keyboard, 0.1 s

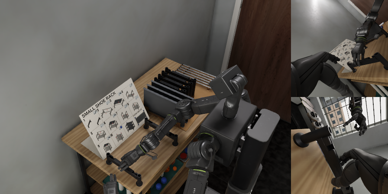R -110 1351 944, -57 82 7, -54 -31 -78, 44, tips 9 11 104, 18 68 106, 3 68 105, -8 34 55, -17 33 50. L -147 1262 769, -11 79 60, 10 61 -78, 81, tips 12 10 103, 20 -89 104, 5 -89 105, -9 -34 55, -18 -33 50. Base. Camera 1407, 0 67 74, 100 0 0

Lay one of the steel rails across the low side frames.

R> d1 r12 w2 e2 x1 thumb 2 2 0 index 1 -1 0 middle 1 -1 0
